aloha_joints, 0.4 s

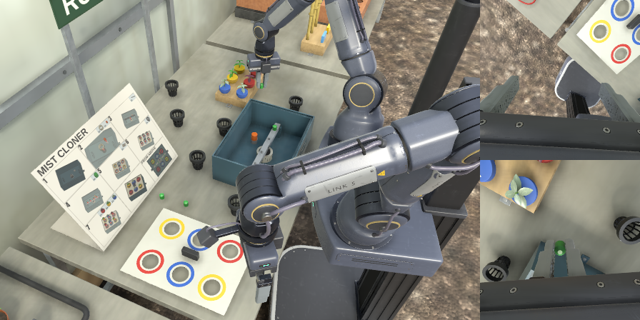R joints 19 27 -24 103 -8 39 36, 372 -463 134, 1 0 -100, -94 -34 0, 14. L joints 4 -4 -19 106 -21 71 4, 320 400 325, 0 0 -100, 35 -94 0, 110. Torso joints 583. Base. Camera 312 792 1025, 7 -69 -72, -99 -13 3
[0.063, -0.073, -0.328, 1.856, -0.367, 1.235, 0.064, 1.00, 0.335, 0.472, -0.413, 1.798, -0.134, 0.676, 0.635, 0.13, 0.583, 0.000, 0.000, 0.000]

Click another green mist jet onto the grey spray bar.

[0.063, -0.071, -0.328, 1.856, -0.366, 1.233, 0.064, 1.00, 0.029, 0.387, -0.519, 2.061, -0.213, 0.583, 1.058, 0.00, 0.583, 0.000, 0.000, 0.000]
